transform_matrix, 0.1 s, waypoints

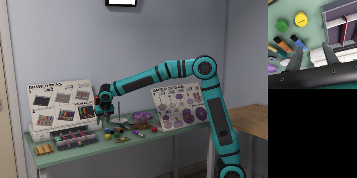R 739 313 106, 40 -18 -90, 42 91 1, 50. Base. Camera -419 1305 618, 66 -73 -20, -75 -67 -2
matrix: -0.818 0.415 0.398 0.739 0.376 0.910 -0.176 0.313 -0.435 0.006 -0.900 0.106; gripper: 0.050
base: 0.000 0.000 0.000

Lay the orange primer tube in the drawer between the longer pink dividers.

matrix: -0.821 0.411 0.397 0.684 0.371 0.912 -0.177 0.217 -0.434 0.002 -0.901 0.106
